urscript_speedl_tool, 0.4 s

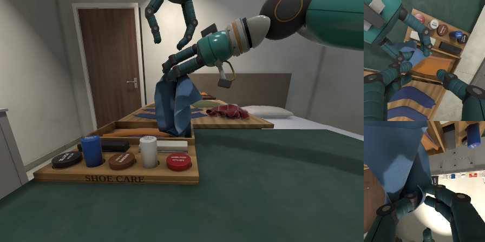R -29 -24 360, -84 37 40, -43 1 -90, 0, tips 0 -8 145, 12 6 145, -12 6 145. L -30 -107 381, -14 99 -4, -96 -14 -24, 41, tips 0 29 146, 12 -28 147, -12 -29 147. Base. Head 0 15. Camera 986, 0 26 97, 100 0 0

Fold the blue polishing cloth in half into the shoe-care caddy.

speedl(in_tool([-0.008, -0.009, -0.014, 0.00, 0.00, 0.00]), a=5) # right
rq_move(255) # right
set_thumb([0.000, 0.000, 0.000]) # right
set_index([0.000, 0.000, 0.000]) # right
set_middle([0.000, 0.000, 0.000]) # right
speedl(in_tool([-0.010, 0.046, -0.022, 0.07, -0.02, 0.16]), a=5) # left
rq_move(173) # left
set_thumb([0.000, 0.000, 0.000]) # left
set_index([0.000, 0.000, 0.000]) # left
set_middle([0.000, 0.000, 0.000]) # left
set_base([0.000, 0.000, 0.000])
set_head([0.00, 0.00])
